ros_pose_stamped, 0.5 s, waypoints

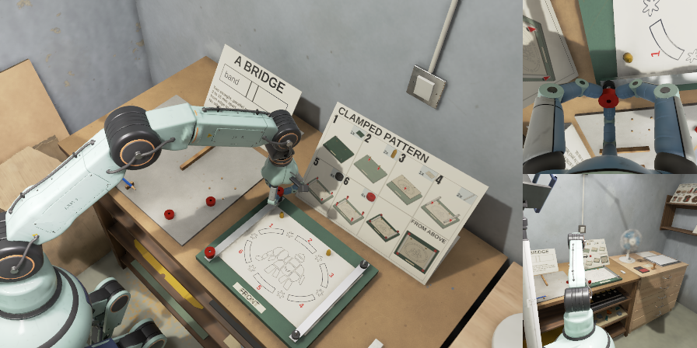R 563 -237 56, 0 0 -100, -82 57 0, 22, tips 0 -20 132, 15 9 131, -17 9 132. Base. Camera -45 -781 1147, 44 45 -78, 72 -70 1
pose: {position: {x: 0.5631, y: -0.2374, z: 0.0562}, orientation: {x: 0.463, y: -0.886, z: 0.001, w: 0.001}}
gripper: {position: 0.0218}
thumb: {thumb_x: 0.0000, thumb_y: -0.0201, thumb_z: 0.1315}
index: {index_x: 0.0155, index_y: 0.0087, index_z: 0.1315}
middle: {middle_x: -0.0167, middle_y: 0.0088, middle_z: 0.1319}
base: {forward: 0.0000, left: 0.0000, turn_left: 0.000}

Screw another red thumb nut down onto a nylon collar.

pose: {position: {x: 0.5635, y: -0.2390, z: 0.0555}, orientation: {x: 0.459, y: -0.888, z: -0.002, w: 0.006}}
gripper: {position: 0.0070}
thumb: {thumb_x: 0.0000, thumb_y: -0.0172, thumb_z: 0.1306}
index: {index_x: 0.0115, index_y: 0.0077, index_z: 0.1305}
middle: {middle_x: -0.0118, middle_y: 0.0056, middle_z: 0.1299}
